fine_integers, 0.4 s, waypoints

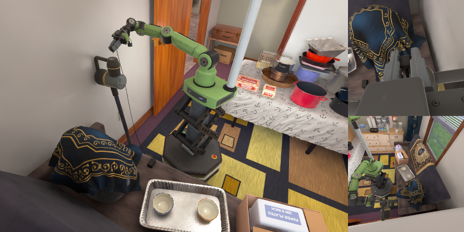R 434 -441 662, 84 32 -44, 36 -93 0, 17. Camera 957 677 1133, -54 -54 -64, -75 66 7
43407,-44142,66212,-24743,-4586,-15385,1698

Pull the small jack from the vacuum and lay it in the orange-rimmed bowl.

41246,-29390,67668,-26766,-5559,-12746,0
